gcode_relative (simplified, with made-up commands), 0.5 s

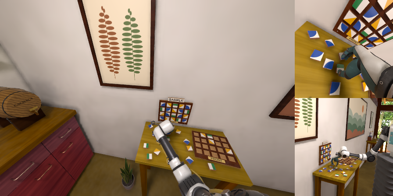R 498 -411 60, 0 0 -100, 66 -75 0, 45, tips 15 17 124, 24 77 125, 6 76 125, -10 40 66, -21 39 59. Base. Camera 73 -43 730, 77 -37 -52, -43 -90 0

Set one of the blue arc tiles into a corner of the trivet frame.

G91 G1 X16.3 Y25.3 Z-21.2 A0.0 B-0.1 C10.5 S44.6
